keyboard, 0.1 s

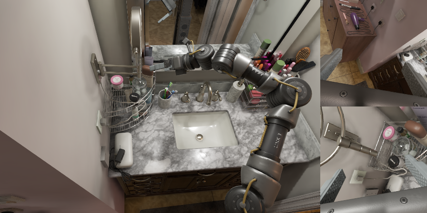R 31 604 601, -82 54 22, 55 59 60, 110. L 29 522 -543, -68 50 54, 44 -31 84, 110. Camera 1987, 4 83 55, 100 -5 0

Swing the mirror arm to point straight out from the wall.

esc
